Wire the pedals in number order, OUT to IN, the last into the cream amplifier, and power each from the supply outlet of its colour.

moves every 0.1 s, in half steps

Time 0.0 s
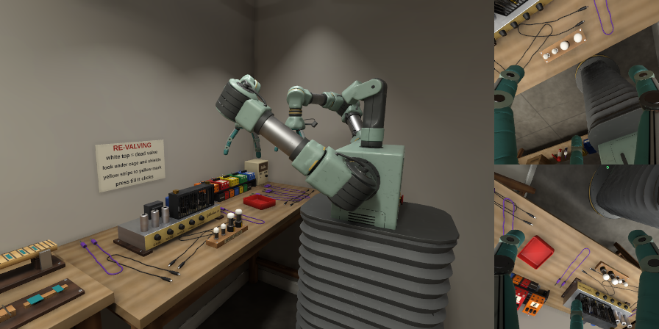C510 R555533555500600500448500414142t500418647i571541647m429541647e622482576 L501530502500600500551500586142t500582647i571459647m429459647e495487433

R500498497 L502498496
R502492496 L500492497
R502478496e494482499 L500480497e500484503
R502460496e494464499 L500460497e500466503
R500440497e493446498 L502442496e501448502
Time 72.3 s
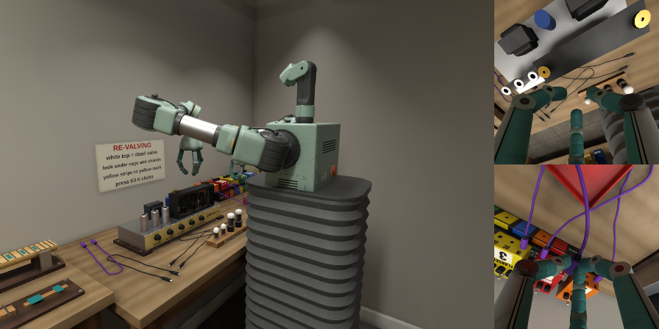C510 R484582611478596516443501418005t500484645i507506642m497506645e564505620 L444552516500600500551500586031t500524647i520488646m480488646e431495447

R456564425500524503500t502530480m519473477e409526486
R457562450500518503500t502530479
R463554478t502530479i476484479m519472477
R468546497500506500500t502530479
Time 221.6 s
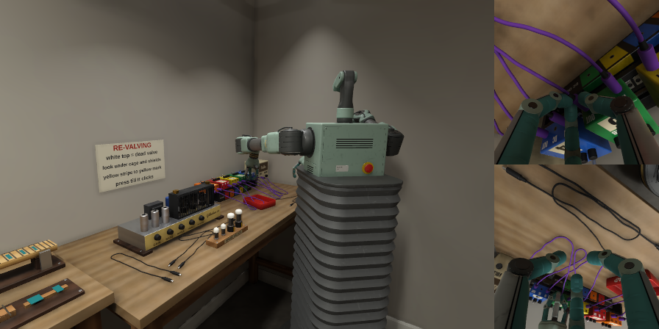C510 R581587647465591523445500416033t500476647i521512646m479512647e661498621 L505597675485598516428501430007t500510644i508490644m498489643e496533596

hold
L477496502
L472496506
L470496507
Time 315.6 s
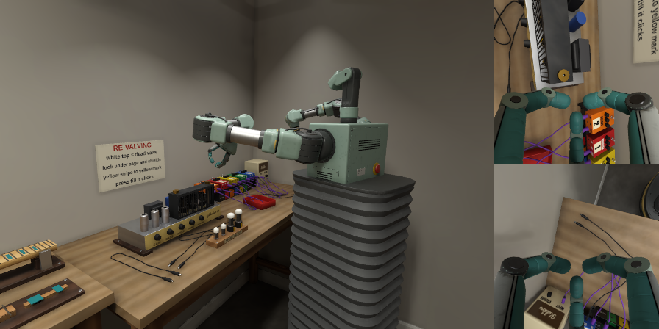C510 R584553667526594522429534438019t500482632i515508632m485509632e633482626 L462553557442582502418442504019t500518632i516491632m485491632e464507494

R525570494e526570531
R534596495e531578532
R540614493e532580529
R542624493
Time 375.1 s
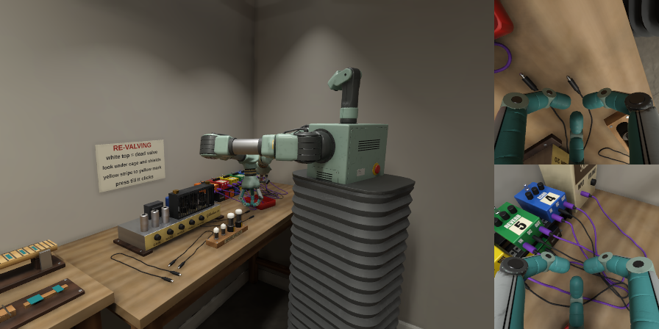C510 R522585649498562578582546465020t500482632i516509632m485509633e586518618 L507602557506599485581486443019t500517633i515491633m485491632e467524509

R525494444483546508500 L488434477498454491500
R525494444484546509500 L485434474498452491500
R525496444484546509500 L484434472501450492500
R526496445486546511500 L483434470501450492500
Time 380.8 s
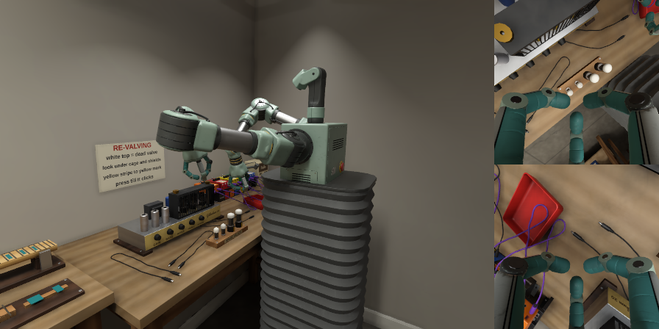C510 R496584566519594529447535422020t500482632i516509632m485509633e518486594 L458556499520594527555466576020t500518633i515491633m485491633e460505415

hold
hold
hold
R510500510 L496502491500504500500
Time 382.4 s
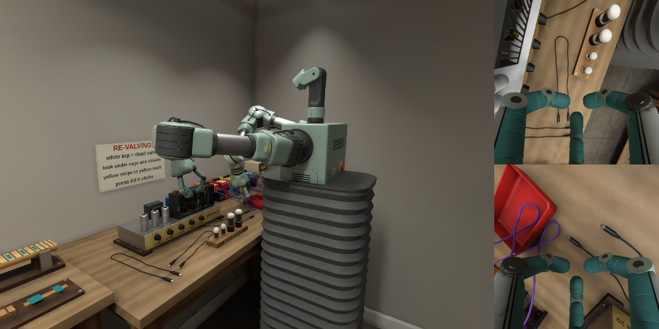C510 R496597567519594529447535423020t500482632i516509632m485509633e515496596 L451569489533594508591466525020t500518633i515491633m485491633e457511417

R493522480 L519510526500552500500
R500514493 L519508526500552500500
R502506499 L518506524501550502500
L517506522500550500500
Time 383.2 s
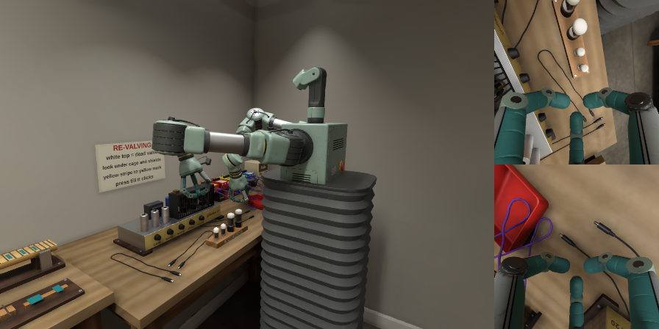C510 R495600565519594529447535422020t500482632i516509632m485509633e513499593 L456572495532594489589466470020t500518633i515491633m485491633e450511432

L508502524500552500500
L502500523500550500500
L500500523500550500500
L497500522500550500500
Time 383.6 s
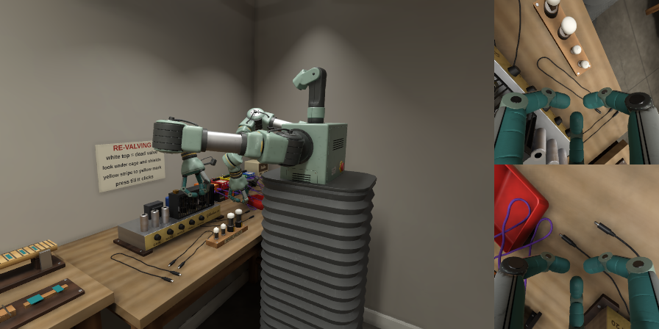C510 R495600565519594529447535422020t500482632i516509632m485509633e513499593 L456573499528594480577466446020t500518633i515491633m485491633e447511440

L495500524500552500500
L495500524500552500500
L495500524501552502500
L495500524501552502500
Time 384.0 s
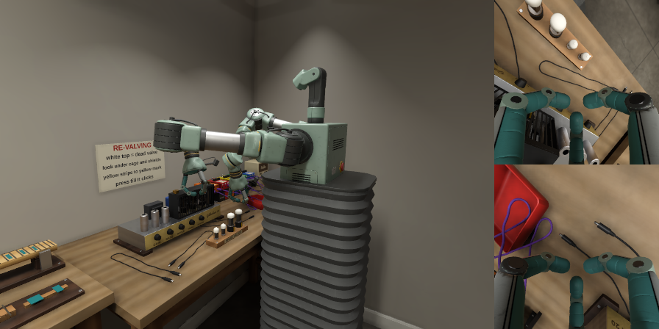C510 R495600565519594529447535422020t500482632i516509632m485509633e513499593 L454573503521594473558466426020t500518633i515491633m485491633e445511448

L497500522500552500500
L497500522500550500500
L497500522500550500500
L495500524500550500500
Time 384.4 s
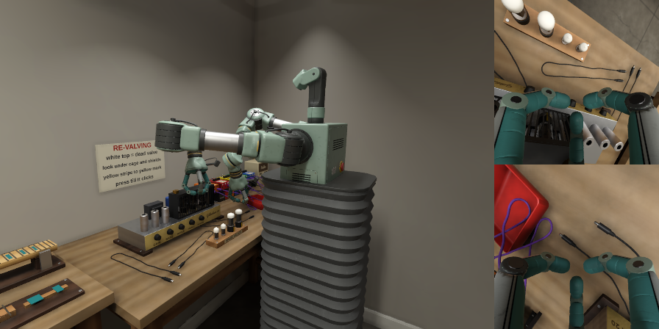C510 R495600565519594529447535422020t500482632i516509632m485509633e513498593 L453574506513594469534466412020t500518633i515491633m485491633e444512454

L497500522500552500500
L497500522500552500500e495520534
L497500520500552500500
L496500518501552502500
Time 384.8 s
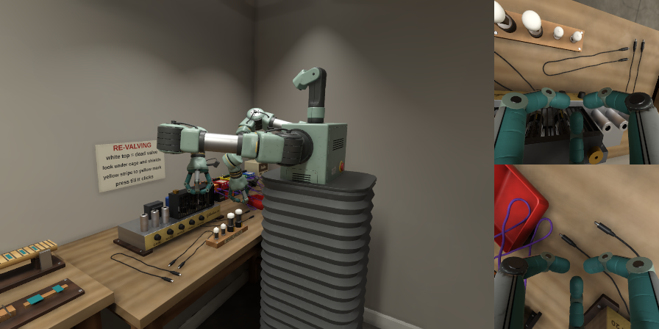C510 R495600565519594529447535422020t500482632i516509632m485509633e513499593 L451574509503594466507466406020t500518633i515491633m485491633e443514459

L496500518500552503500e498504524
L498500517500550503500e499502526
L498500517498550501500
L496500515500550500500
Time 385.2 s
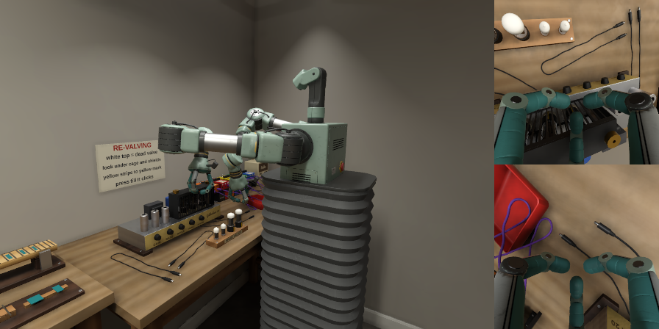C510 R495600565519594529447535422020t500482632i516509632m485509633e513498593 L450575512493594467480466408020t500518633i515491633m485491633e443514462

L496500515500552500500e500506513
L496500515500552500500
L498502514500552500500
L498502514500552500500
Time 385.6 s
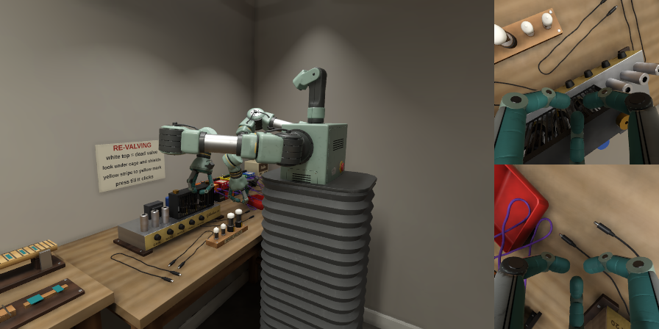C510 R495600565519594529447535422020t500482632i516509632m485509633e513499593 L448575514483594471455466418019t500518633i515491633m485493632e443515464

L497502512500548500500
L497502510500534500500
Lm498496502
hold
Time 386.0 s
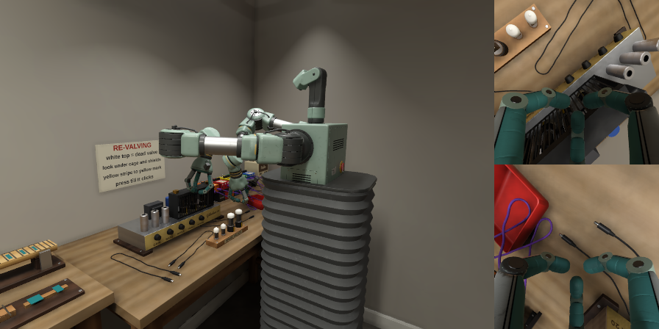C510 R495600565519594529447535422020t500482632i516509632m485509633e513499593 L447575516478594475440467427018t500518633i515491633m486493631e443518463

L503502500497502500500m497495503
hold
Lm496495503
Lm496494503
hold
Lm496494503
R501498502 Lm496494503
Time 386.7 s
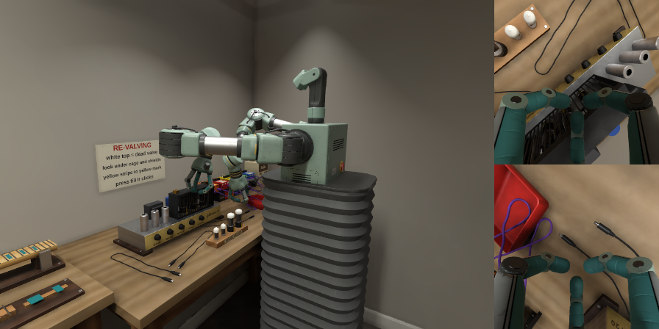C510 R495600565519594529447535422020t500482632i516509632m485509633e513499593 L447575516478594475439466428019t500518633i515491633m485492632e443518464

Lm496494503
Lm496494503
Lm496494503
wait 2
L501504504499514498500m497494503
L499504508499532498500e500512500
L500506510497544500500
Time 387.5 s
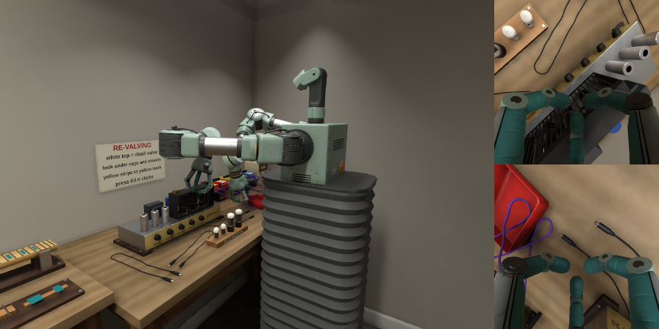C510 R495600565519594529447535422020t500482632i516509632m485509633e513499593 L447575517476594477435467432020t500518633i515491633m484491633e443519463

L501506512497550500500m497494503
R503498500 L506506508497550500500
L509508506497552500500
L514508502497552500500
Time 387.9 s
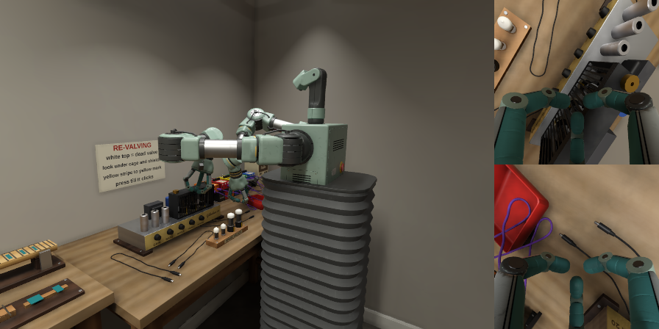C510 R495600565519594529447535422020t500482632i516509632m485509633e513499593 L447575519470594485419466453020t500518633i515491633m484492633e443522461

L516508498496552498500m498494503
L515504496497552500500e504546482
L518498497498550501500m501503499
L519498496500550500500m502505497
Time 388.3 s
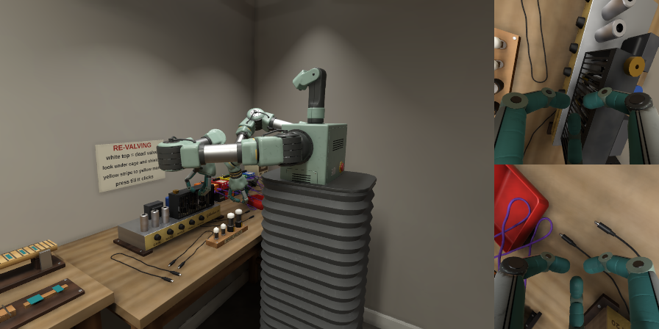C510 R495600565519594529447535422020t500482632i516509632m485509633e513499593 L449576518467594493408466479023t500518633i515491633m482486636e443528458

L519498496500550500500
L519498496500552500500
L518498497500552500500m501501499
L518498497498552501500
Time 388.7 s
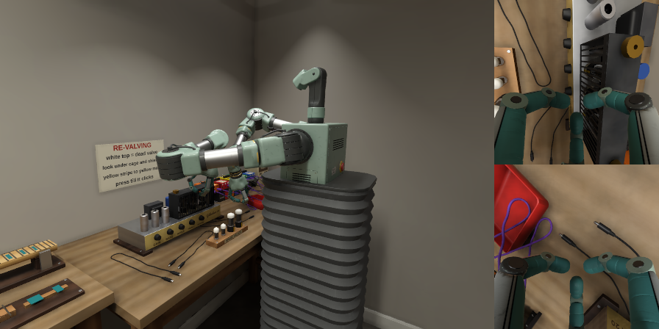C510 R495600565519594529447535422020t500482632i516509632m485509633e513499593 L451577518467594502406467506020t500518633i515491633m484491633e444534454

L516498495501550502500e515554476
L519498496501552502500
L519500496500552500500
L518498497500552500500
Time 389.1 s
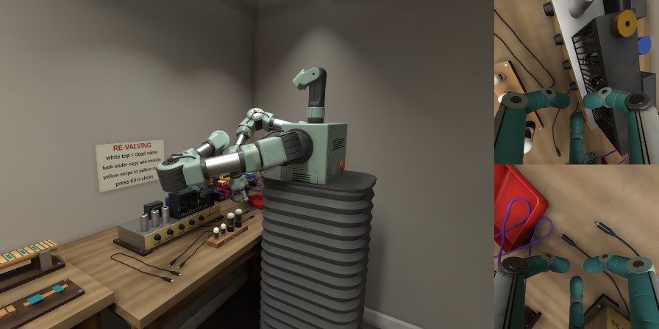C510 R495600565519594529447535422020t500482632i516509632m485509633e513499593 L454577518468594512412466533020t500518633i515491633m484491632e446542449

L518498497500550500500
L516498498500550500500
L518498497500550500500
L518498497500552500500e521552484
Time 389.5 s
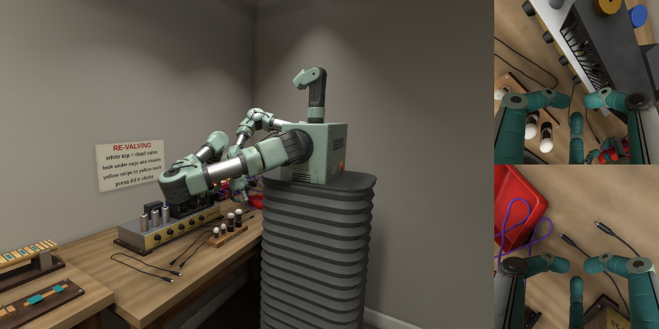C510 R495600565519594529447535422020t500482632i516509632m485509633e513499593 L456577517473594521425466557020t500518633i515491633m484491632e449549445

L518498497501552502500
L516500498501552502500
L515500496500552503500
L516500498498552501500
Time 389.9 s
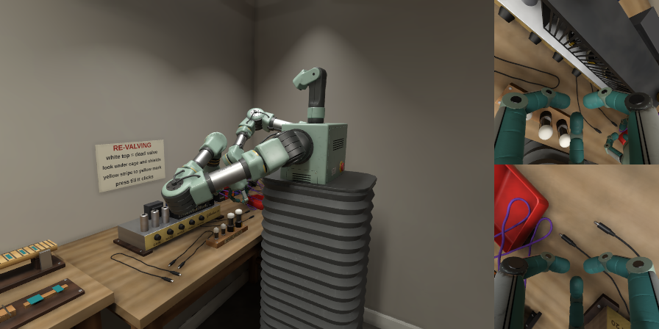C510 R495600565519594529447535422020t500482632i516509632m485509633e513499593 L458577517480594528445466576020t500518633i515491633m484491632e452556443

L518498497500552500500e516524488
L516498498500552500500e514520489
L516498498500550500500e513522490
L516498498500550500500e513524498
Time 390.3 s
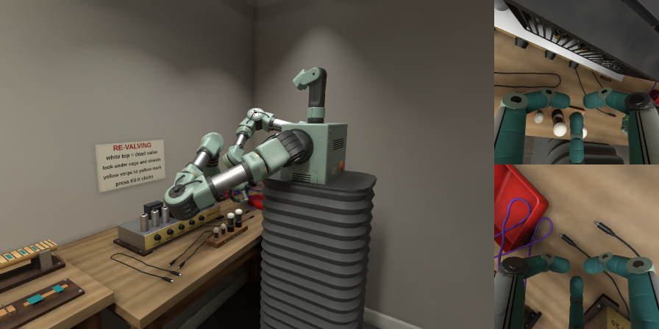C510 R495600565519594529447535422020t500482632i516509632m485509633e513499593 L461578517489594532469466589020t500518633i515491633m484491632e455560441

L516498498500552500500e513526500
L516498498500552500500e512524503
L516498498500552500500e508516501
L516498498500552500500e503506498
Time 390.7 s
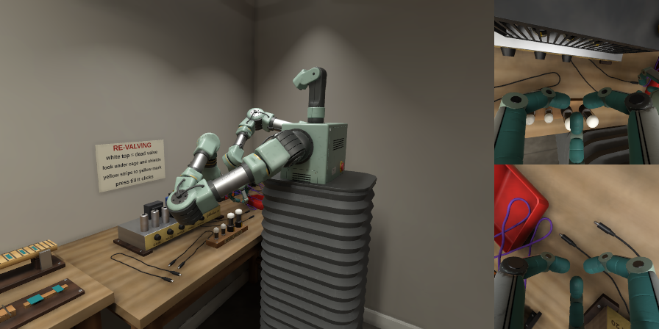C510 R495600565519594529447535422020t500482632i516509632m485509633e513499593 L463578516499594534496466594020t500518633i515491633m484491632e456563440

L516498498500552500500e502502499
L516498498501552502500e499496496
L517498500501552502500e498496501
L517498500500550500500
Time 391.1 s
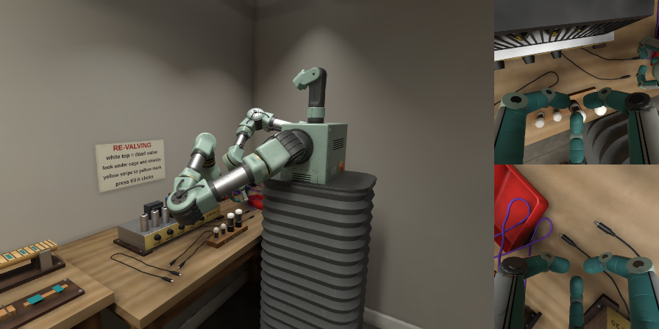C510 R495600565519594529447535422020t500482632i516509632m485509633e513499593 L466578516508594533523466591020t500518633i515491633m484491632e456563439

L517498500500550500500
L514498499500546500500
L513498500500542500500
L510498500500532500500
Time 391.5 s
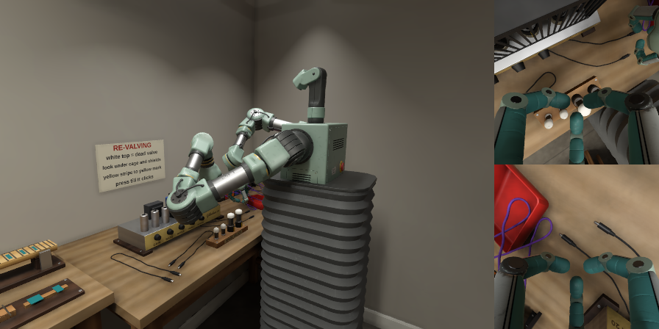C510 R495600565519594529447535422020t500482632i516509632m485509633e513499593 L468578516517594530547466582020t500518633i515491633m484491632e456562441

L510498500500522500500
L507498500500512500500
hold
hold
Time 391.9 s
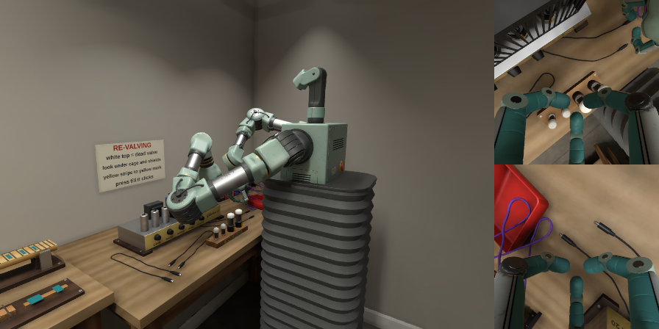C510 R495600565519594529447535422020t500482632i516509632m485509633e513499593 L469578515520594528554465576020t500518633i515491633m484491632e456563442

hold
R507510510
R514524519500502500500
R522546533500506500500
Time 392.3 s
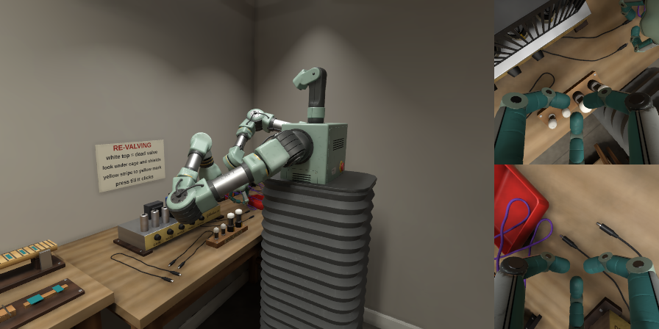C510 R496602567519594529447535423020t500482632i516509632m485509633e513500594 L469578515520594528554465576020t500518633i515491633m484491632e456563442

R528560541500508500500e510562547
R529568538500508500500e512580553
R523566530
R515556516
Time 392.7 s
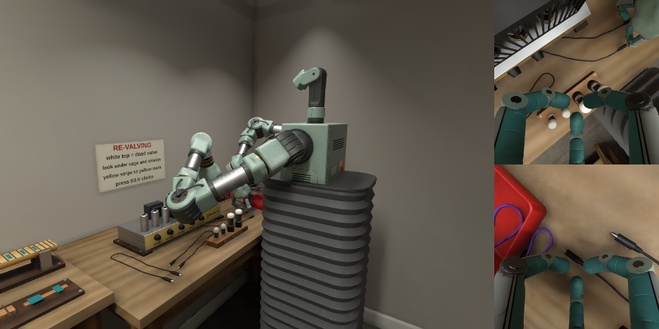C510 R500613573521594528444535425020t500482632i516509632m485509633e515510601 L469578516520594528554466576020t500518633i515491633m484491632e456563442

R508544507500502500500e504554515
R504530502e505548516
R503518500e508540517
R503508500498500501500i500500501
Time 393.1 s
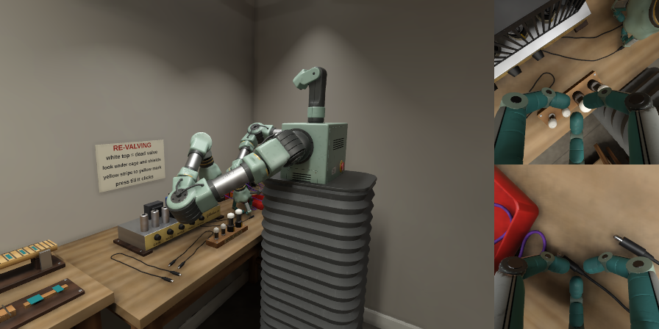C510 R500617573521594528443535425020t500481631i516509632m485508632e515517604 L469578515520594528554465576020t500518633i515491633m484491632e456562442

Rt500504501i496498501m504498500
Rt500503502i497498501
Ri496498501m504498501
Rt500503501i496498500m504498500
